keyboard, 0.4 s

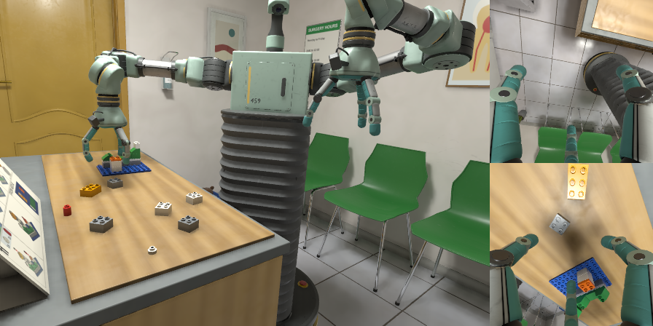R -394 206 854, 0 100 1, -86 0 51, 106, tips 0 -64 147, 51 29 147, -52 30 147. L 219 49 608, 0 100 0, -97 0 22, 142, tips 0 82 147, 71 -41 147, -71 -41 147. Base. Camera 298, 1 23 97, 100 -6 0

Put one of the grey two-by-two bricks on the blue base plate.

R> d5 f27 s15 e2 x29 thumb 0 11 0 index -12 -7 0 middle 12 -7 0 L> w1
